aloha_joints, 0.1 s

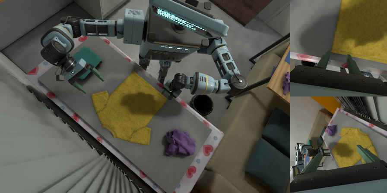R joints 47 87 3 99 130 -83 7, 416 -426 355, 40 69 -60, 36 -72 -59, 110. L joints 115 20 -101 121 -96 75 -116, 358 18 87, 11 -9 -99, -62 -78 0, 50. Torso joints 472. Base. Camera 684 -285 1086, -29 14 -95, -1 99 16
[2.011, 0.351, -1.763, 2.115, -1.670, 1.316, -2.033, 0.46, 0.825, 1.523, 0.047, 1.720, 2.276, -1.456, 0.124, 1.00, 0.472, 0.000, 0.000, 0.000]

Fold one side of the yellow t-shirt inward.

[2.011, 0.351, -1.763, 2.114, -1.670, 1.316, -2.035, 0.46, 1.020, 1.361, -0.090, 1.674, 2.189, -1.473, 0.074, 1.00, 0.472, 0.000, 0.000, 0.000]
